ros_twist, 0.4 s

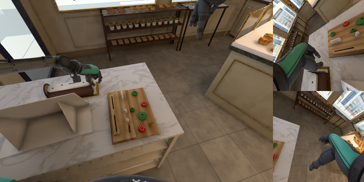R 588 -154 441, 0 0 -100, 100 0 0, 96, tips 15 -12 123, 21 106 124, 4 106 125, -13 107 122, -28 104 102. L 553 293 145, 12 5 -99, -70 71 -5, 7, tips 15 -31 124, 16 -62 126, 6 -44 75, -10 -40 66, -21 -39 60. Base. Camera 81 9 626, 67 8 -74, 12 -99 0

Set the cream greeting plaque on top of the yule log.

right_twist: {linear: {x: 0.000, y: 0.000, z: 0.000}, angular: {x: 0.00, y: 0.00, z: 0.00}}
right_gripper: {position: 0.096}
right_thumb: {thumb_x: 0.000, thumb_y: 0.000, thumb_z: 0.000}
right_index: {index_x: 0.000, index_y: 0.000, index_z: 0.000}
right_middle: {middle_x: 0.000, middle_y: 0.000, middle_z: 0.000}
right_ring: {ring_x: 0.000, ring_y: 0.000, ring_z: 0.000}
right_little: {little_x: 0.000, little_y: 0.000, little_z: 0.000}
left_twist: {linear: {x: 0.021, y: -0.217, z: -0.056}, angular: {x: -0.14, y: 0.12, z: -0.53}}
left_gripper: {position: 0.007}
left_thumb: {thumb_x: 0.000, thumb_y: 0.000, thumb_z: 0.000}
left_index: {index_x: 0.000, index_y: 0.000, index_z: 0.000}
left_middle: {middle_x: 0.000, middle_y: 0.000, middle_z: 0.000}
left_ring: {ring_x: 0.000, ring_y: 0.000, ring_z: 0.000}
left_little: {little_x: 0.000, little_y: 0.000, little_z: 0.000}
cmd_vel: {linear: {x: 0.000, y: 0.000}, angular: {z: 0.000}}
